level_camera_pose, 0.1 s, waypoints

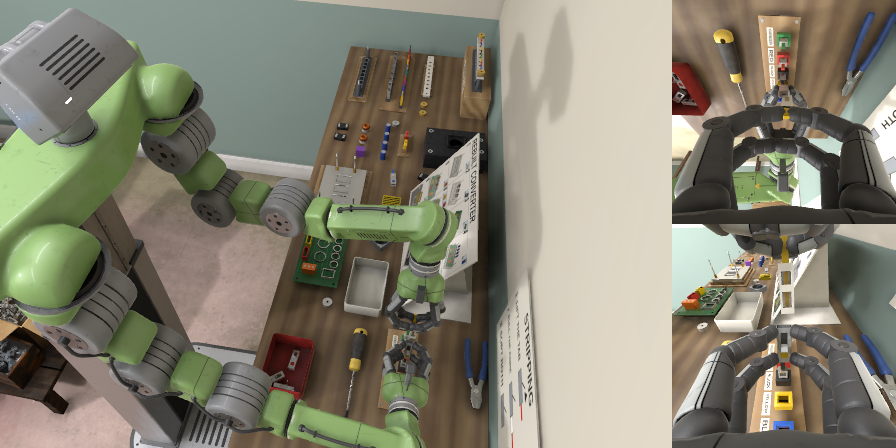R 162 1051 487, 17 35 92, 98 -1 -18, 10, tips 19 -13 146, 18 14 146, -18 13 146, -18 -13 146. L 166 967 507, -5 94 -33, 98 -1 -18, 0, tips 18 10 131, 18 -6 131, -18 -14 127, -18 -3 127. Base. Camera 1990, 0 78 63, 100 0 0
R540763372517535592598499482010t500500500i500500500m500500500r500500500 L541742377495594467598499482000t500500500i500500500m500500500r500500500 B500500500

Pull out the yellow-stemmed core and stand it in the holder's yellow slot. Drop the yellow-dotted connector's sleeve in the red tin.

R539760369517534592598499482000t500524487i500464479m500465479r500534480 L541741377494595468598500482000t500487490i500522483m500513493r500487489 B500500499
